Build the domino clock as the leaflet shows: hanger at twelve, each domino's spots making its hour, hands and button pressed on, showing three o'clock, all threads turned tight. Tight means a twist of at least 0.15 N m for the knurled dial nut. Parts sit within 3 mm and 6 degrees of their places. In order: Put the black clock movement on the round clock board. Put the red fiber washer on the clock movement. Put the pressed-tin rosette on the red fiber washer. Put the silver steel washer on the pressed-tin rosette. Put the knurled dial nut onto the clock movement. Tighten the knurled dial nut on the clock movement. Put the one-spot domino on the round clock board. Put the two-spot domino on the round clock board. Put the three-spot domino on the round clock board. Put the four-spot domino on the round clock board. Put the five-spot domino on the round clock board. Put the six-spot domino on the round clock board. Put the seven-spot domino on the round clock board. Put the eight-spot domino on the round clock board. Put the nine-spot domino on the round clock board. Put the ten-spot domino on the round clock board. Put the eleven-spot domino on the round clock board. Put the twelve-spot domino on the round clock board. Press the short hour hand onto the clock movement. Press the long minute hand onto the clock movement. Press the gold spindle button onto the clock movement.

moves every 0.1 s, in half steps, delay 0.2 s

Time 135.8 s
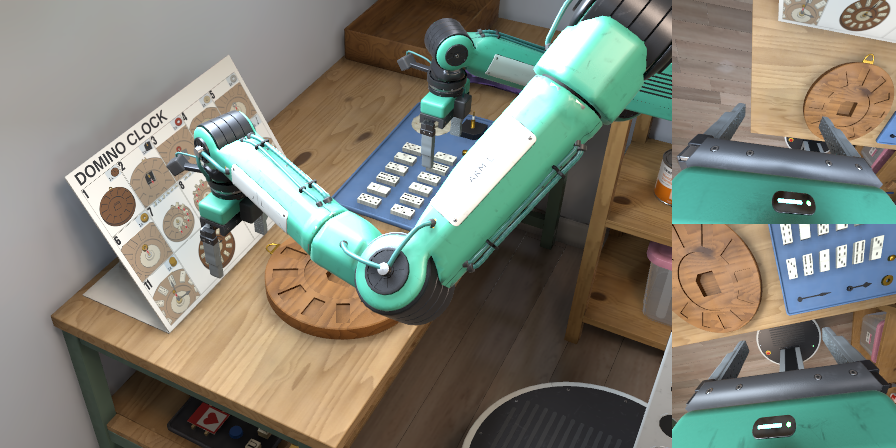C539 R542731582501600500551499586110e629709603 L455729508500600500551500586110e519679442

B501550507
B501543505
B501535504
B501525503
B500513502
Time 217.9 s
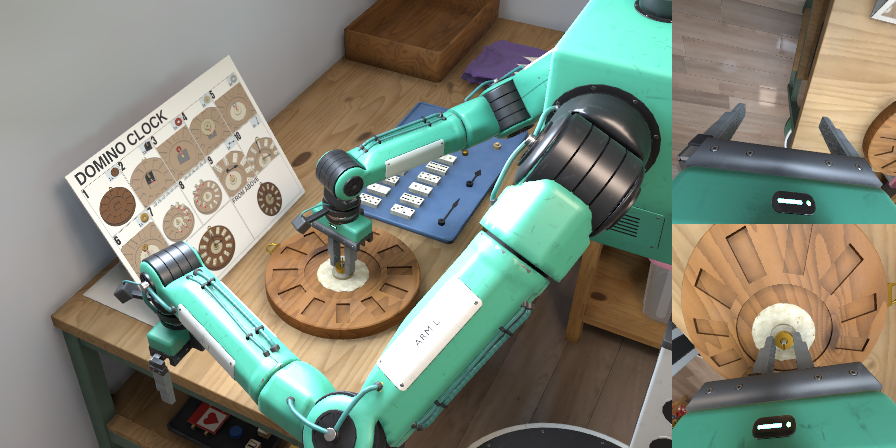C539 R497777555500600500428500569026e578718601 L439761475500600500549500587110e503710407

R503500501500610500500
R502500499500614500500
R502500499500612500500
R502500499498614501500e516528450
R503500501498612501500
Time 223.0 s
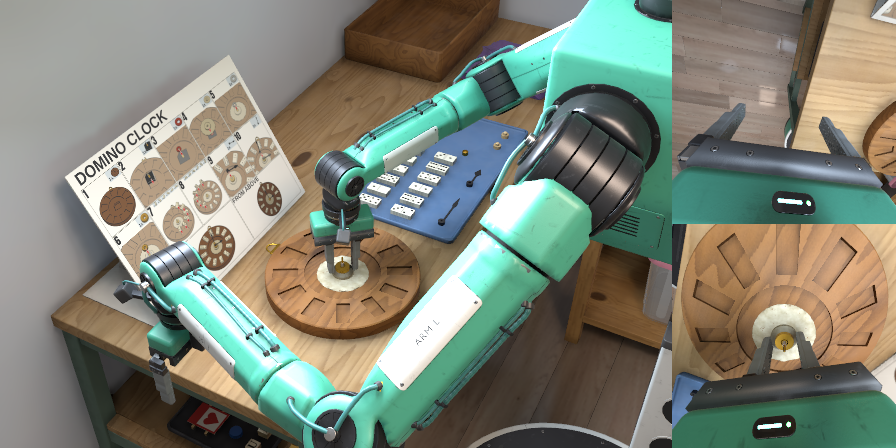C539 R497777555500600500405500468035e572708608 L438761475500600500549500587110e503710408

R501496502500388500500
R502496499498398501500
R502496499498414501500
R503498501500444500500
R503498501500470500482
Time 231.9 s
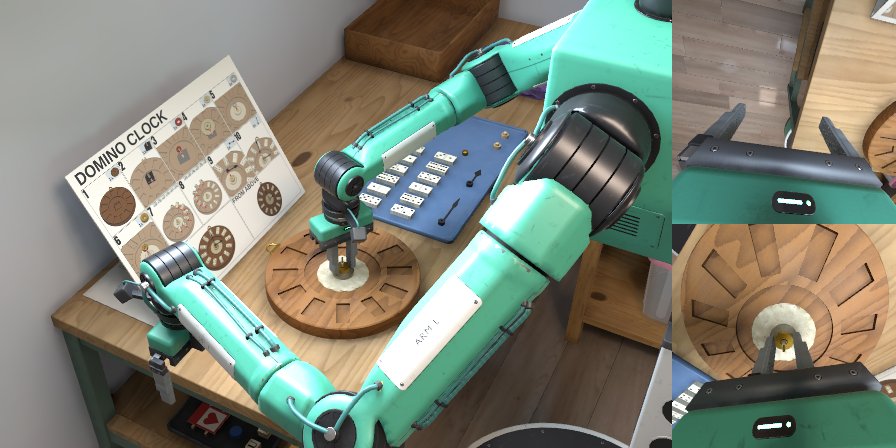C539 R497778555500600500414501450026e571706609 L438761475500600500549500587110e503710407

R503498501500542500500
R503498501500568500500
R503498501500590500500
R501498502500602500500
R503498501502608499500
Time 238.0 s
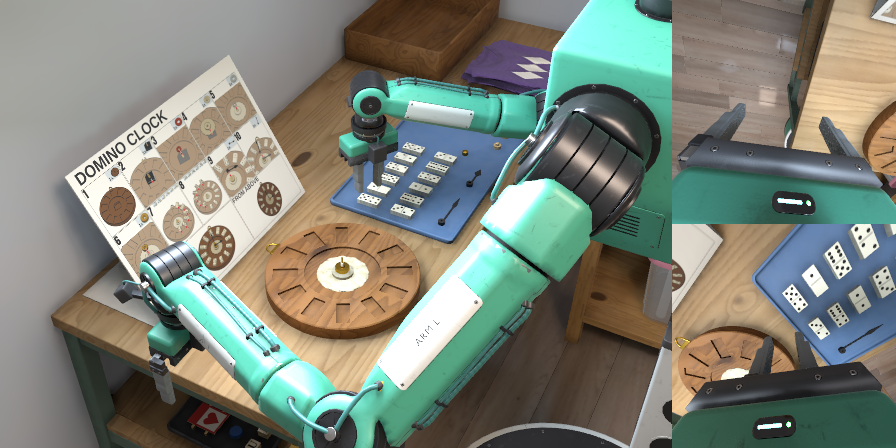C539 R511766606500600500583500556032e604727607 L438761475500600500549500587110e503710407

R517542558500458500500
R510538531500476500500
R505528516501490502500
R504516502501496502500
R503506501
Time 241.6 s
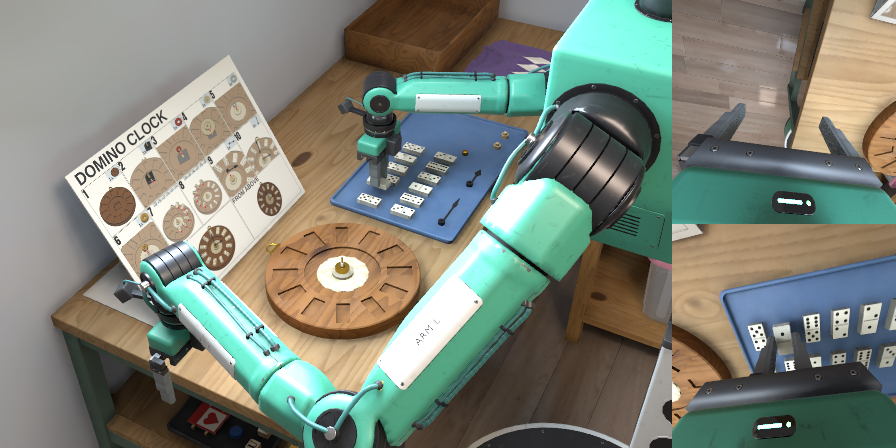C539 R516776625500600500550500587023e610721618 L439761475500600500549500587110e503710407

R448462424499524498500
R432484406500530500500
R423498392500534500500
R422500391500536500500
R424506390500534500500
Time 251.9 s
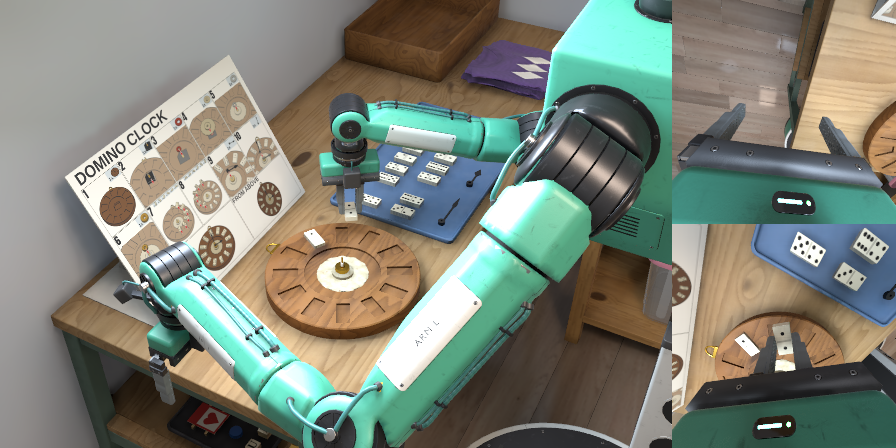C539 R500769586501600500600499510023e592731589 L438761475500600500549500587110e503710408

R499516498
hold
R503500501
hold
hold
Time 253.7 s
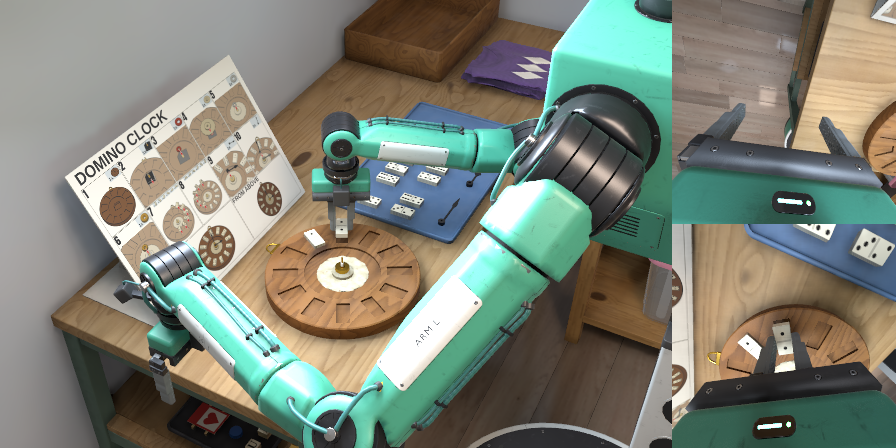C539 R497775583500600500600500501023e590732585 L438761475500600500549500587110e503710408

R502508499
R502506499
R503504501
R503502501
R503504501
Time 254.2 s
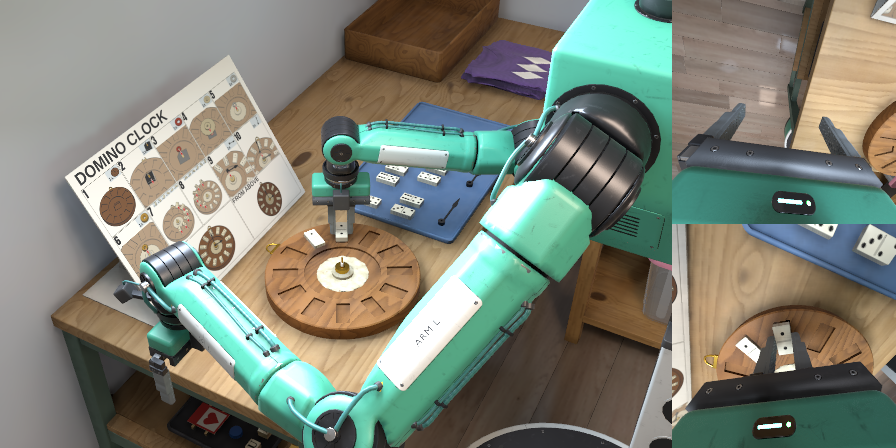C539 R497778583500600500600500501023e590732584 L438761475500600500549500587110e503710407

R503506501
R503506501
hold
hold
hold
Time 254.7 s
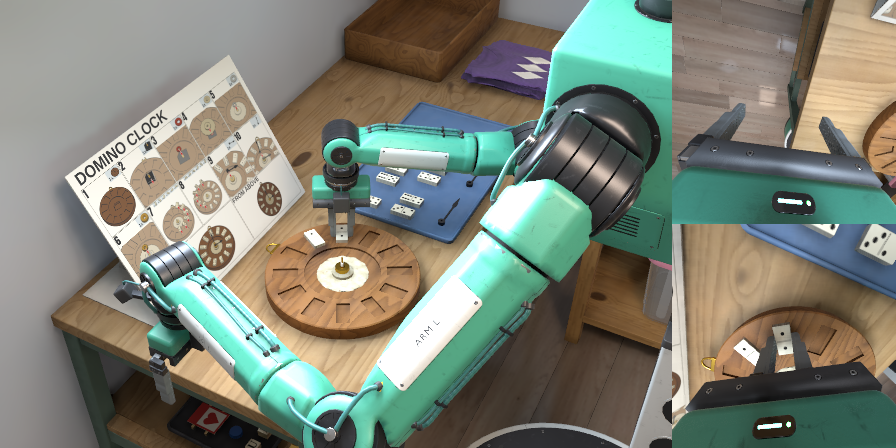C539 R497780583500600500600500501023e590732584 L438761475500600500549500587110e503710407

R503498501500500500510
R503500501500500500508
hold
hold
R503492501
R503480501
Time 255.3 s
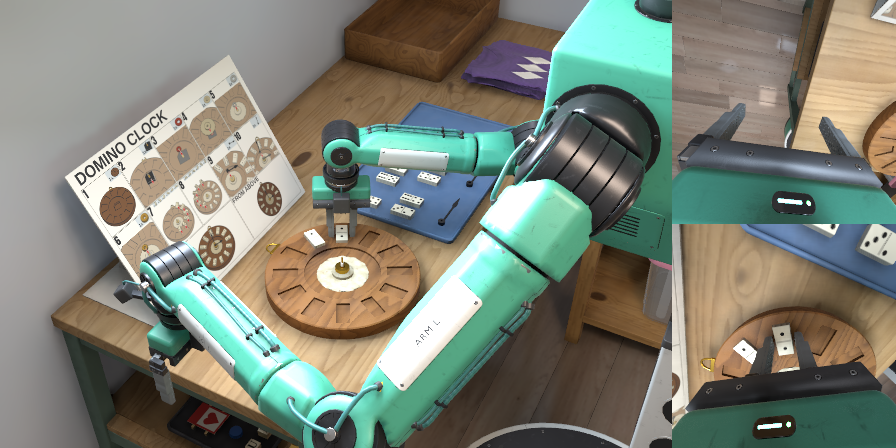C539 R497780583500600500600500501031e590732584 L438761475500600500549500587110e503710408

R502460503
R504436507500498500500
R513434520500492500500
R523454540500484500500
R534478566500474500500
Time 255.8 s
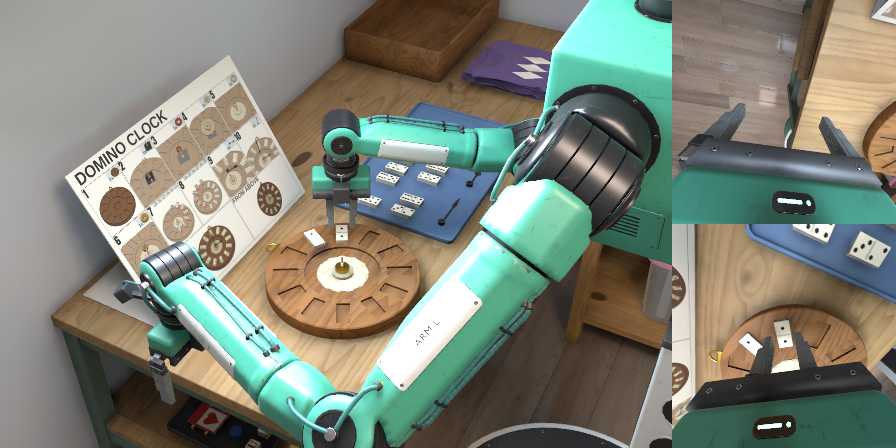C539 R497772583500600500600500502031e590732585 L438761475500600500549500587110e503710408

R545490590499464498500e537482574
R554498605499456498500e549478585
R557498613500452500500e556474585
R560500614500452500500
R559498617500452500500
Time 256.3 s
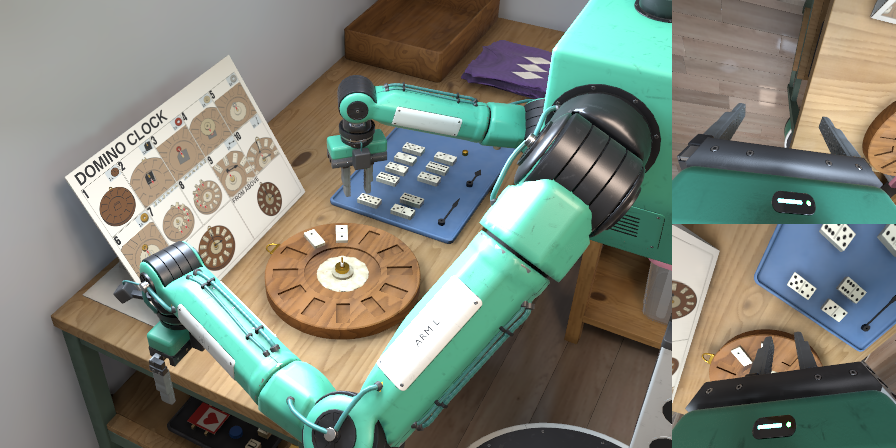C539 R506766602500600500596500528031e598728601 L438761475500600500549500587110e503710408

R560500614500454500500
R559504617500452500500
R560512614500452500500
R555524607500456500500
R547534591500462500500
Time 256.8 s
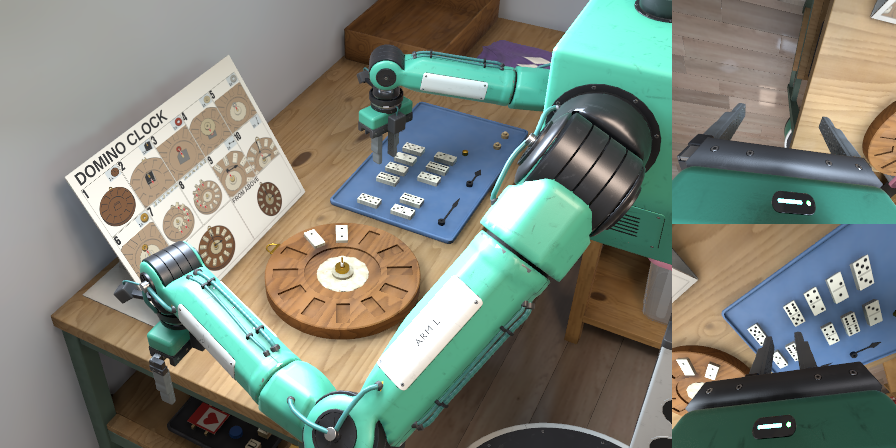C539 R521766632500600500575500567031e614720620 L439761475500600500549500587110e503710407

R536542569500470500500
R523540544500480500500
R515532524
R505520508503496501500
R503510501
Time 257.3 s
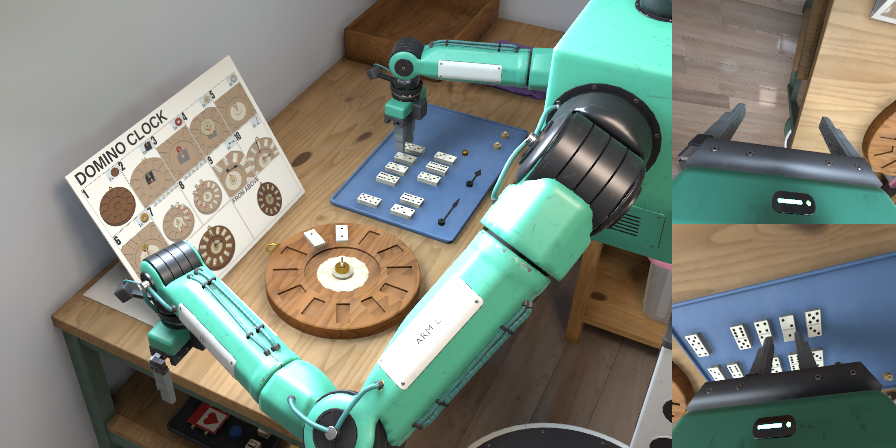C539 R532775654500600499550501586031e622714627 L439761475500600500549500587110e503710407

hold
hold
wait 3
R501498497
hold
hold
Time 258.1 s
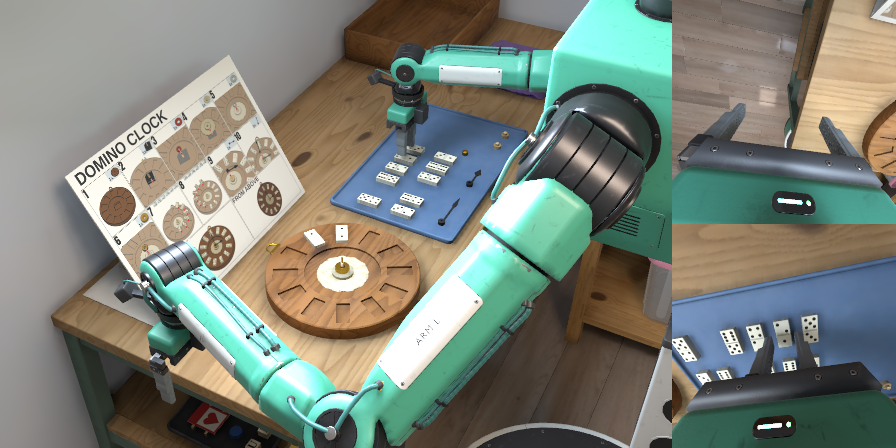C539 R533778655500600500549500587031e622714627 L439761475500600500549500587110e503710408

hold
R502502499
R502508499
R503518498
R503524498
R502520499
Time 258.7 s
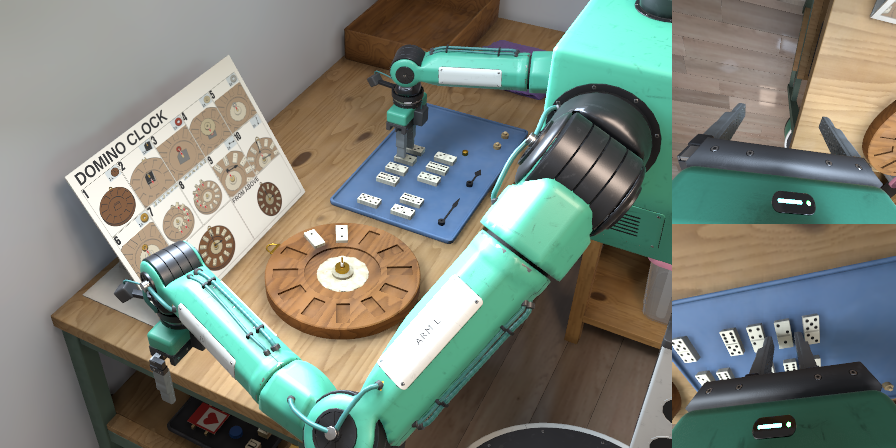C539 R533780654500600500549500587031e622714627 L439761475500600500549500587110e503710408

R502512499
R502506499
R502502499500502500484
hold
hold
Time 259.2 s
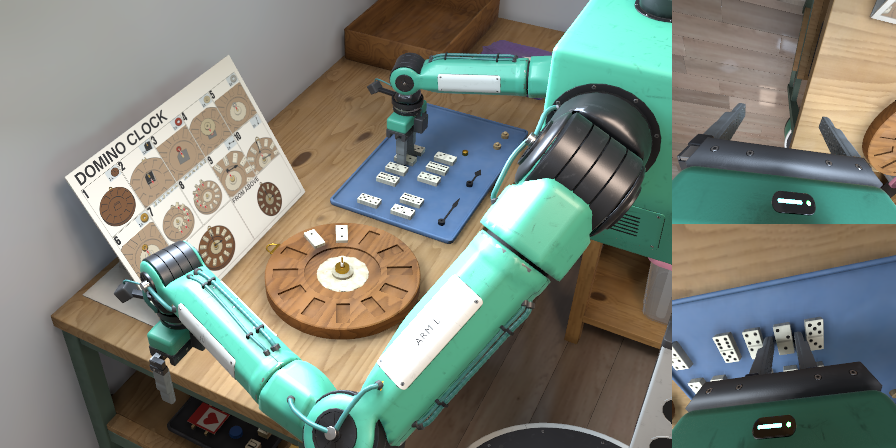C539 R533784654500600500549500587030e621716625 L439761475500600500549500587110e503710408

hold
R502496499
R502486499
R502472499
R501444494500502500500
R499424487500506500500
R493422469500518500500
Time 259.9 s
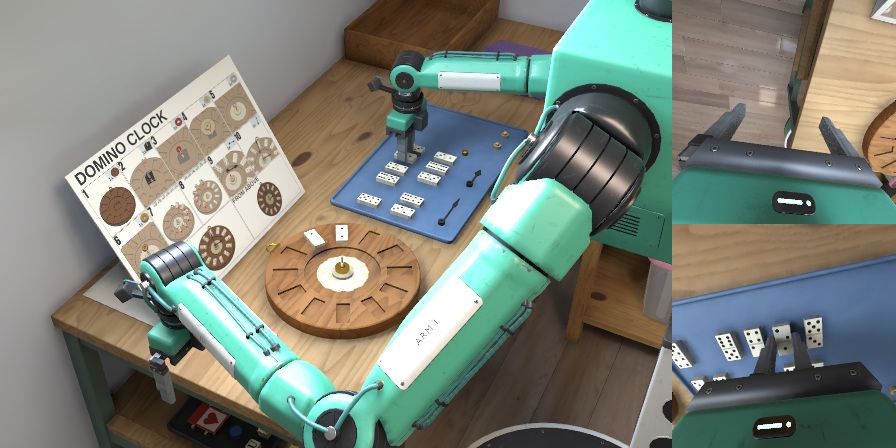C539 R533782654500600500550500587023e621715626 L439761475500600500549500587110e503710407

R486436447498532501500
R478464419498546501500
R471486398499558498500e471536457
R469498383499568498500
R467498379500572500500
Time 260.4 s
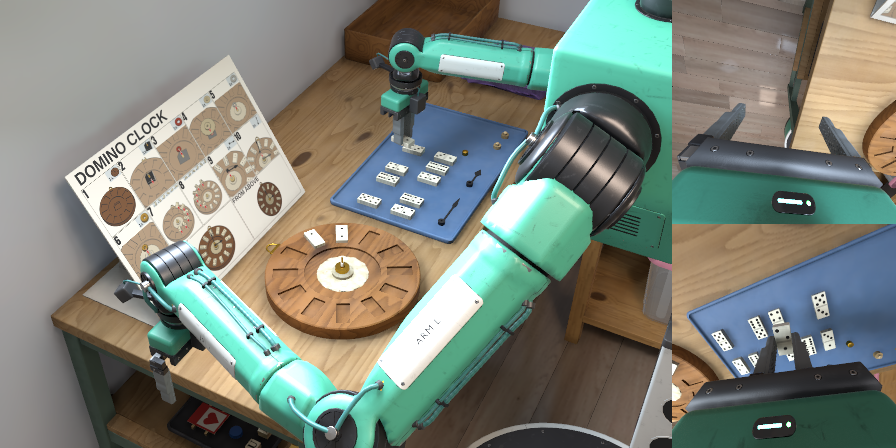C539 R530765644499600500568500574023e622716625 L439761475500600500549500587110e503710407

R466500378500574500500
R466498378500574500500
R467498379500572500500
R467502379500572500500
R468508385500570500500
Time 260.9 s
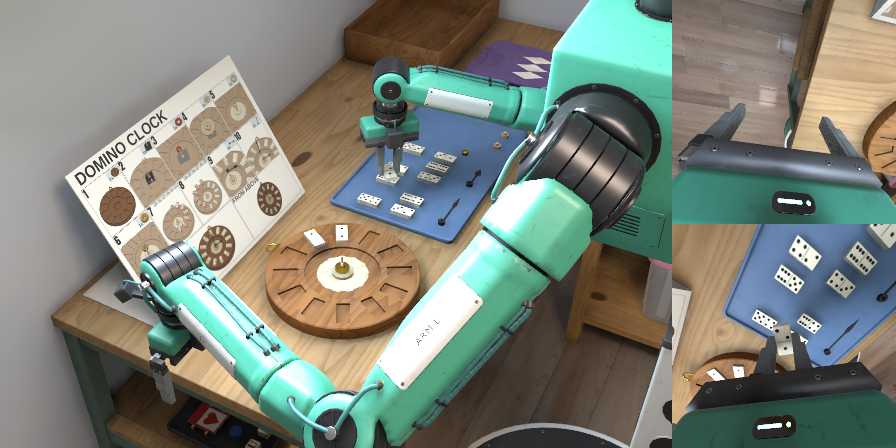C539 R520765612500600500598500518023e612729606 L439761475500600500549500587110e503710408

R471518393500564500500e465526406
R477528415500550500500
R484536441501536502500
R493532467499522503500
R498526485498510501500
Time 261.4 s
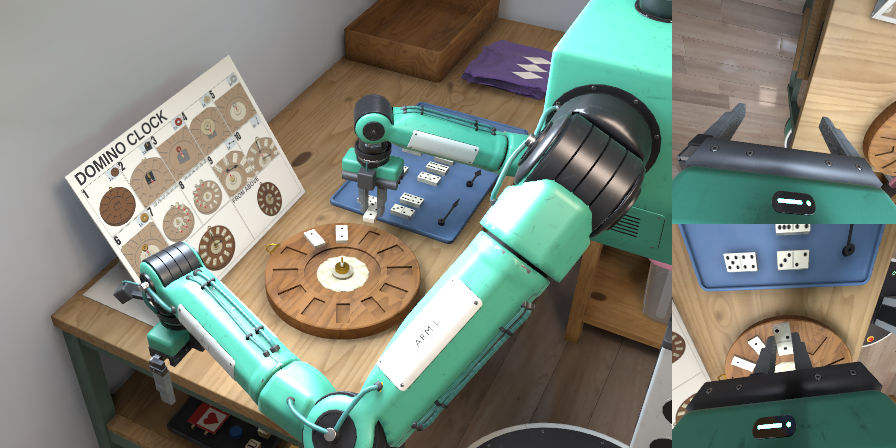C539 R512769584501600500592499460023e602737581 L438761475500600500549500587110e503710408

R501514497
R502506499
hold
hold
hold
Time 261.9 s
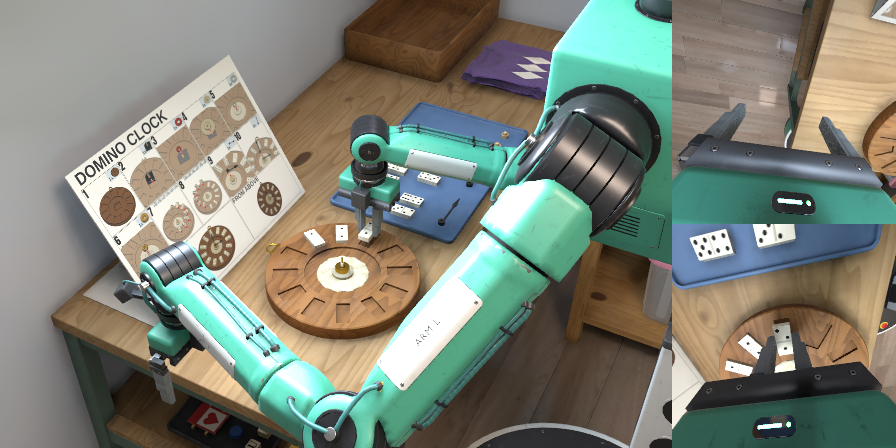C539 R510775579500600500587500451023e602739575 L438761475500600500549500587110e503710408

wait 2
R502500503
hold
R504498502
hold
R503498501
hold
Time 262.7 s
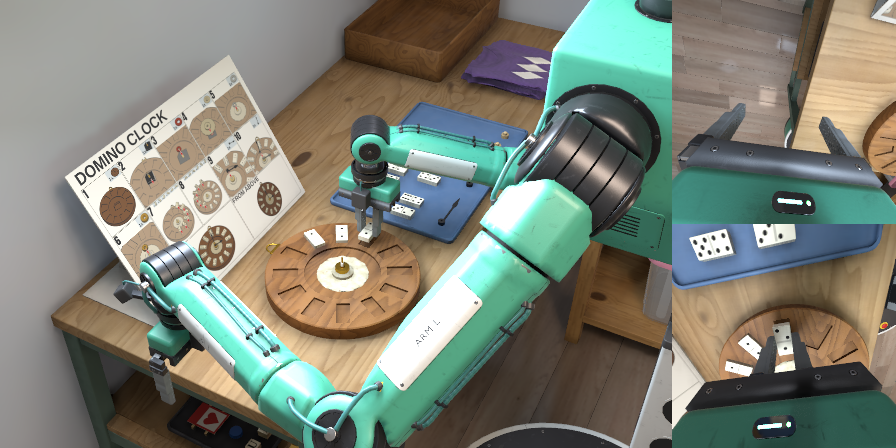C539 R510775579500600500587500451023e602739576 L438761475500600500549500587110e503710408

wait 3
R503504501500502500500
R503508501
R503510501
R503508501
R503506501
R503504501
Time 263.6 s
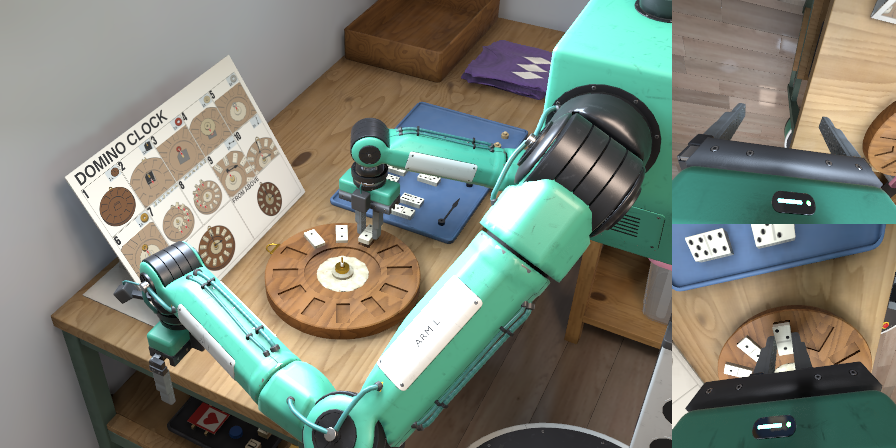C539 R510777579500600500587500451023e602739575 L438761475500600500549500587110e503710408

R503504501
R503504501
R503504501
R501506502
hold
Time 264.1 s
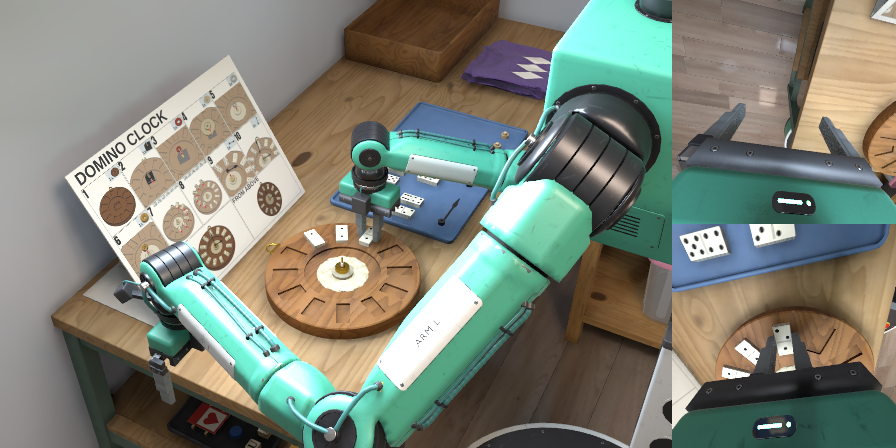C539 R511779579500600500587500451023e603739575 L438761475500600500549500587110e503710408

hold
hold
R503498501500500500510
R503498501500500500508
hold
hold
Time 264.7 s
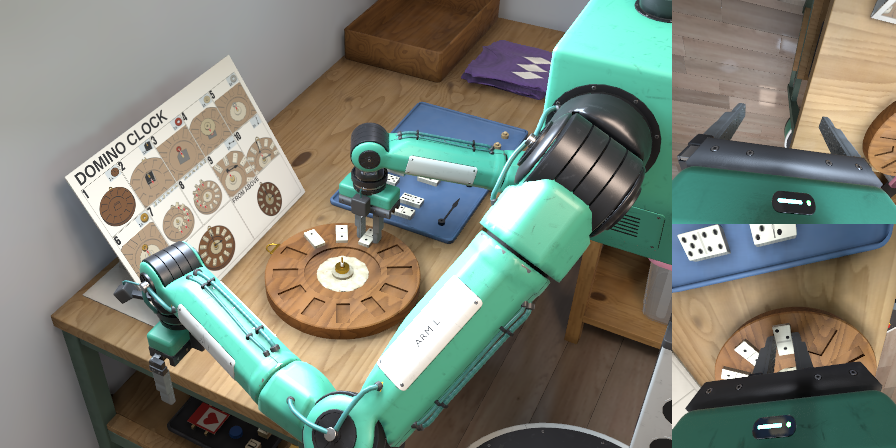C539 R510780579500600500587500451033e603739575 L438761475500600500549500587110e503710408

R502492499
R502482499
R504462502501498502500
R507436507501496502500
R516434521500488500500e496492531
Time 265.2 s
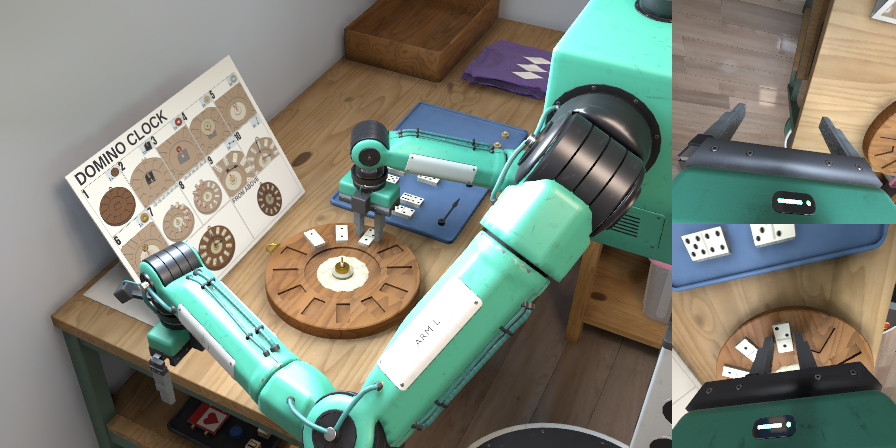C539 R510777579500600500587500451031e602739575 L438761475500600500549500587110e503710408

R527454542500476500500
R544478569499460498500
R557490594499446498500
R566498610500436500500
R572500615500430500500e575464609
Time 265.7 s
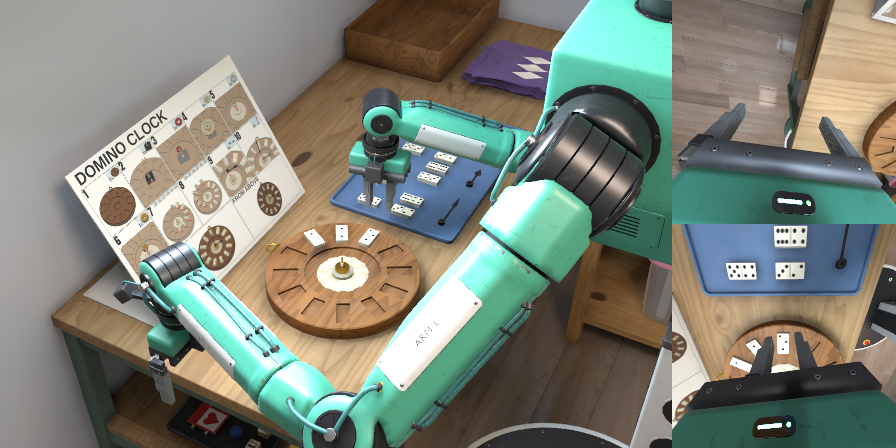C539 R517766590500600500596500472031e605737584 L438761475500600500549500587110e503710408

R575500620500428500500e578452609
R574498621500428500500
R574502621500426500500
R574504619500428500500
R573512617500430500500
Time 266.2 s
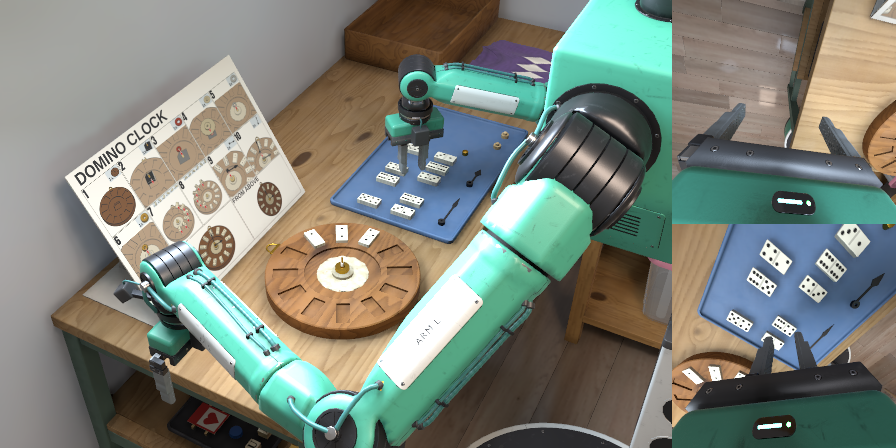C539 R536766621500600500594500535031e626727611 L439761475500600500549500587110e503710408

R568522613500432500500
R559534598500440500500
R547542575500454500500
R531540546500470500500
R517532523500484500500
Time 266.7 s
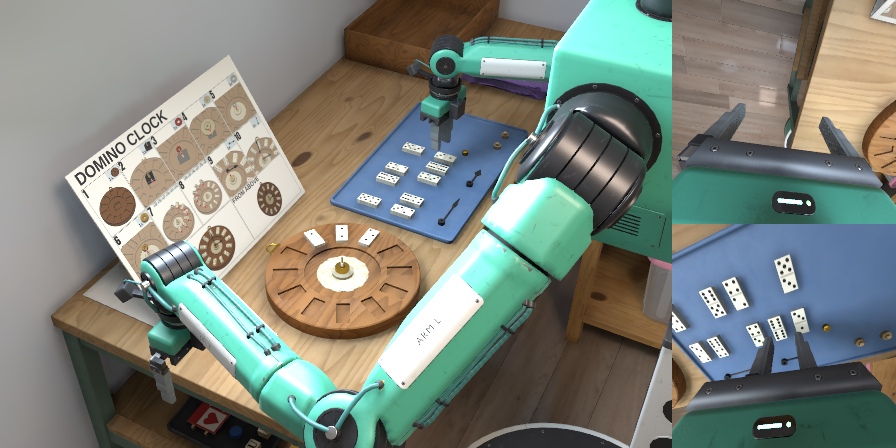C539 R553772650500600500558500581031e643712628 L439761475500600500549500587110e503710408

R507520507
R503510501
R502502499502500499500
hold
hold
